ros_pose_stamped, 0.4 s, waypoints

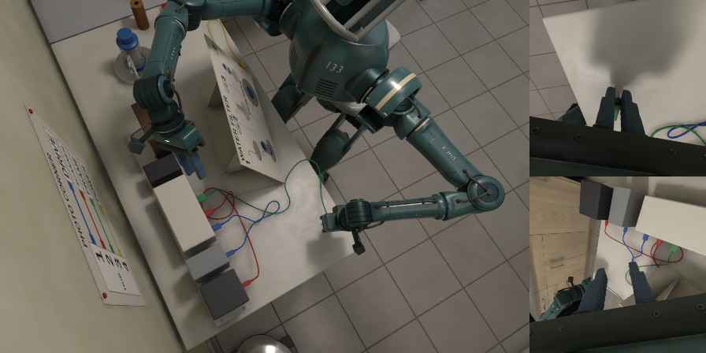R 566 46 330, 7 58 -81, 27 -80 -54, 32. L 324 350 40, 5 -10 -99, 82 -57 10, 10. Base. Camera 692 339 1134, -28 -21 -94, -74 67 7
right_pose: {position: {x: 0.5664, y: 0.0464, z: 0.3300}, orientation: {x: -0.945, y: -0.117, z: -0.076, w: 0.296}}
right_gripper: {position: 0.0317}
left_pose: {position: {x: 0.3242, y: 0.3497, z: 0.0398}, orientation: {x: 0.886, y: 0.461, z: -0.003, w: 0.057}}
left_gripper: {position: 0.0097}
base: {forward: 0.0000, left: 0.0000, turn_left: 0.000}

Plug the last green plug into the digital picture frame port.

right_pose: {position: {x: 0.5688, y: 0.0747, z: 0.3267}, orientation: {x: -0.932, y: -0.154, z: -0.102, w: 0.311}}
left_pose: {position: {x: 0.4232, y: 0.2826, z: 0.1122}, orientation: {x: 0.904, y: 0.356, z: 0.033, w: 0.236}}
left_gripper: {position: 0.0000}
base: {forward: 0.0002, left: 0.0003, turn_left: 0.000}
